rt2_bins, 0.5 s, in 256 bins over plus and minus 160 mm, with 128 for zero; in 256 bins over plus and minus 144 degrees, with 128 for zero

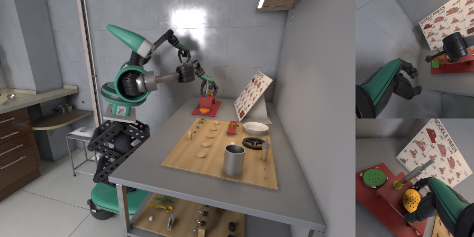R 604 50 119, -2 -10 -99, 95 -30 1, 81, tips 15 0 124, 24 98 125, 7 93 125, -10 41 62, -22 40 55. L 467 240 329, 6 0 -100, -100 0 -6, 28, tips 16 -25 124, 24 -68 126, 6 -68 125, -10 -40 66, -22 -39 59. Base. Camera 90 -1299 447, 19 92 -35, 98 -21 0

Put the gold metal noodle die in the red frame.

0 128 128 149 128 128 128 54 128 132 128 128 126 128 127 126 128 128 127 130 128 127 131 128 128 128 128 128 128 180 128 128 128 128 128 128 128 128 128 128 128 128 128 128 128 128 128 128
